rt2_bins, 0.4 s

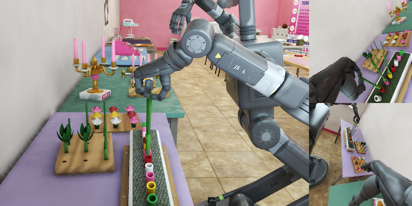R 289 -328 397, 0 0 -100, 50 86 0, 96, tips 15 -12 123, 21 106 124, 4 106 125, -13 107 122, -28 104 102. L 419 474 269, 11 -16 -98, -91 39 -16, 0, tips 18 -35 106, 19 -53 108, 7 -45 65, -10 -42 57, -22 -41 52. Base. Camera 385 1259 501, 2 -96 -29, -100 -3 3

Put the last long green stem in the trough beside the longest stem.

0 128 128 128 128 128 128 0 128 128 128 128 128 128 128 128 128 128 128 128 128 128 128 127 128 125 128 128 128 254 128 128 128 128 128 128 128 128 128 128 128 128 128 128 128 128 128 128
